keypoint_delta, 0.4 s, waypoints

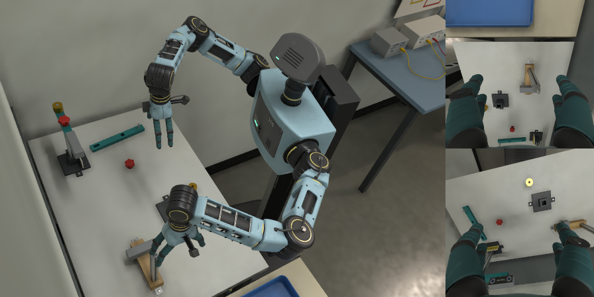R -79 998 911, 0 100 0, 33 0 -94, 112, tips 19 -65 131, 19 65 131, -19 65 131, -19 -65 131. L 8 1044 524, 0 100 0, -87 0 -49, 112, tips 19 66 131, 19 -66 131, -19 -66 131, -19 66 131. Base. Camera 2125, 10 76 64, 99 -12 0

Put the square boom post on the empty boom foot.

R457538559506499467495499534t500520500i500481500m500481500r500519500 L477494484512496548451497514t500479500i500520500m500520500r500480500 B500500500
